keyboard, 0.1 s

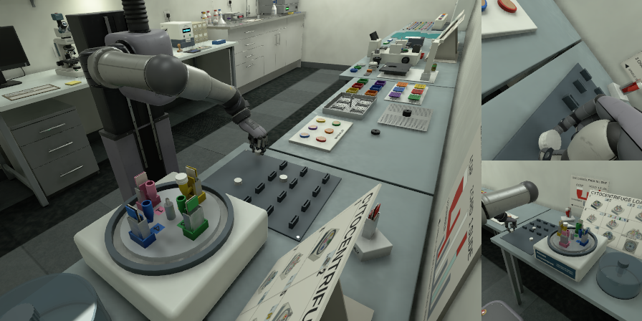R 36 459 804, 0 100 0, 81 0 -58, 10, tips 13 22 105, 13 53 106, 5 37 56, -8 34 50. Base. Camera 489, -3 52 85, 100 5 0

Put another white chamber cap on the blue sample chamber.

> a7 r18 s13 x10
